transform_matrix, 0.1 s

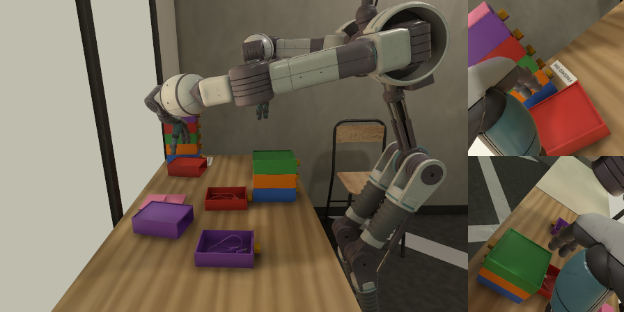R 469 -1 304, -2 -2 -100, -1 100 -2, 119, tips 21 -19 149, 30 135 151, 6 135 152. L 819 -85 143, -1 -1 -100, 16 99 -1, 119, tips 21 24 146, 30 -140 147, 5 -141 148. Base. Camera 538 1200 509, 4 -95 -31, -100 -3 -3
right matrix: -1.000 -0.009 -0.024 0.469 -0.008 1.000 -0.016 -0.001 0.024 -0.016 -1.000 0.304; gripper: 0.119; thumb: 0.021 -0.019 0.149; index: 0.030 0.135 0.151; middle: 0.006 0.135 0.152
left matrix: -0.987 0.163 -0.013 0.819 0.163 0.987 -0.007 -0.085 0.012 -0.009 -1.000 0.143; gripper: 0.119; thumb: 0.021 0.024 0.146; index: 0.030 -0.140 0.147; middle: 0.005 -0.141 0.148
base: 0.000 0.000 0.000

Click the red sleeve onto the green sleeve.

right matrix: -1.000 -0.009 -0.023 0.469 -0.008 1.000 -0.014 -0.001 0.023 -0.014 -1.000 0.305
left matrix: -0.981 0.195 0.003 0.839 0.195 0.981 0.000 -0.109 -0.003 0.001 -1.000 0.139; index: 0.030 -0.139 0.147; middle: 0.006 -0.140 0.149
